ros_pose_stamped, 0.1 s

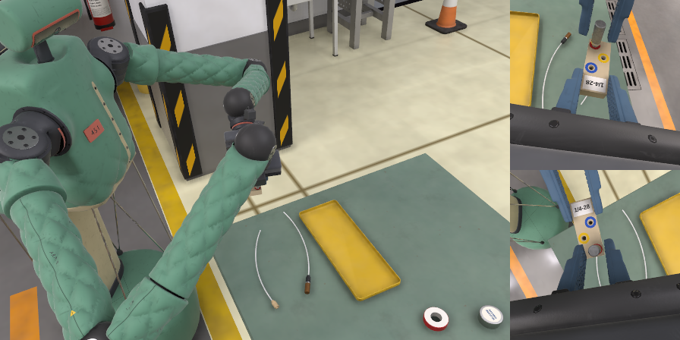R 640 -143 222, -15 43 -89, 95 32 0, 25. L 612 -86 196, 29 -80 -53, -94 -34 0, 31. Camera 868 -980 984, -20 74 -64, 98 19 -9
right_pose: {position: {x: 0.6400, y: -0.1433, z: 0.2221}, orientation: {x: -0.568, y: -0.789, z: -0.136, w: 0.190}}
right_gripper: {position: 0.0249}
left_pose: {position: {x: 0.6121, y: -0.0860, z: 0.1962}, orientation: {x: 0.716, y: -0.504, z: 0.395, w: 0.277}}
left_gripper: {position: 0.0313}

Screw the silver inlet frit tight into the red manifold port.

right_pose: {position: {x: 0.6396, y: -0.1423, z: 0.2232}, orientation: {x: -0.577, y: -0.803, z: -0.090, w: 0.122}}
left_pose: {position: {x: 0.6122, y: -0.0862, z: 0.1963}, orientation: {x: 0.716, y: -0.504, z: 0.395, w: 0.278}}
left_gripper: {position: 0.0000}
